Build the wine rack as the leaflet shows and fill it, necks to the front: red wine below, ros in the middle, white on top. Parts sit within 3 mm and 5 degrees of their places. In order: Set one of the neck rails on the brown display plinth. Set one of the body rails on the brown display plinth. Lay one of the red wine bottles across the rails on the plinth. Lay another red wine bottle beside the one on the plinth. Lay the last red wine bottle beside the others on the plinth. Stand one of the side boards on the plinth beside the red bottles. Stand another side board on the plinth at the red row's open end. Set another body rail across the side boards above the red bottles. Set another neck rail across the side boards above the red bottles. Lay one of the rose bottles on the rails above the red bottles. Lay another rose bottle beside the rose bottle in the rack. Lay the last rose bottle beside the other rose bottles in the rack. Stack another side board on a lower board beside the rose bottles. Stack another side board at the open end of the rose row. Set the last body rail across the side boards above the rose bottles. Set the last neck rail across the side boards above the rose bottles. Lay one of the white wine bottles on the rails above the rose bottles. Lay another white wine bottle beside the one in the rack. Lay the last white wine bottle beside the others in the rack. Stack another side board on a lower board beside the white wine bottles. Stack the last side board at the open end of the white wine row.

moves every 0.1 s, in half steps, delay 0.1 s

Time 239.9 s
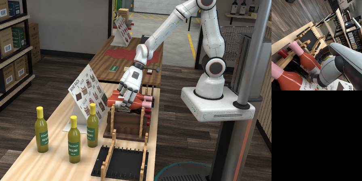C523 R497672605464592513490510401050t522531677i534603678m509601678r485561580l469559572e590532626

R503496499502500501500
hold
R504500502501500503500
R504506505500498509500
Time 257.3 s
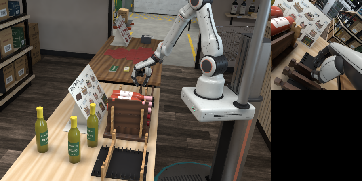C523 R520685703499600500401499510020t522546676i534587678m509587678r486557593l470555584e591538657

hold
R503512499
R505526498
R504530497
R503524499501500503500
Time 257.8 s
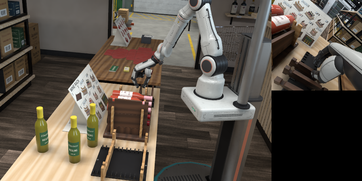C523 R521689703499600500401499510020t522546676i534587678m509587678r486557593l470555584e590539659

R501520498
R501520498t500502500i500499500m500498500
R501520498t500503499m500497499
R500516500t500501500i500498500m500497500
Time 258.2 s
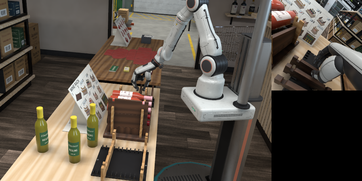C523 R521694703498600500401498510020t522546676i534587678m509587678r486557593l470555584e587541663

R500508500t500503500i500495500m500495500
hold
Rt500503501i500495500m500495500
Rt499503500i500495500m500494500
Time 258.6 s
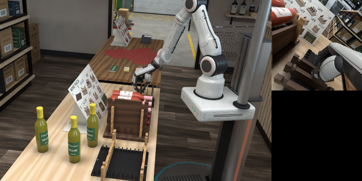C523 R521696703498600500401498510012t522549676i534582678m509582678r486557593l470555584e586543664

Rt499499500i500495500m500499500
Rt500508498i499497499m500496498
Rt502525492i497491496m499490494r499501497l501501497
Rt504539484i496485493m499483491r500500496l501501496
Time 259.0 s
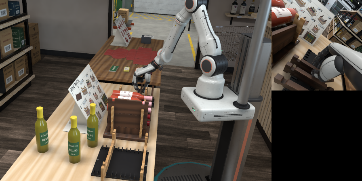C523 R521696703498600500401498510009t521548677i534578678m509579678r486557593l470555584e586543664

Rt505542481i496481491m499481489r500500496
R501496498i496480491m498480489r500500496l501501496
R501480498t505540482r500500496
R501462498i496480492r500501496l501501497
